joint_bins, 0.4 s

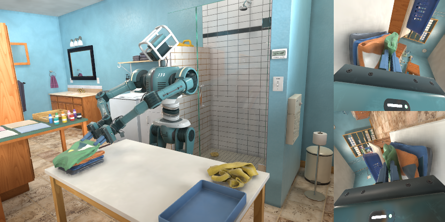R joints 61 48 -96 103 -13 -56 11, 578 -204 955, 91 2 -41, -41 0 -91, 7. L joints 77 -7 -120 73 14 -75 27, 574 -79 951, 92 1 -40, 40 0 92, 7. Torso joints 496. Base. Camera 1268 1033 1382, -76 -62 -20, -63 78 -5

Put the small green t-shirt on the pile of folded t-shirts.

115 131 127 131 103 123 141 10 119 124 122 128 116 118 138 11 128 128 128 128
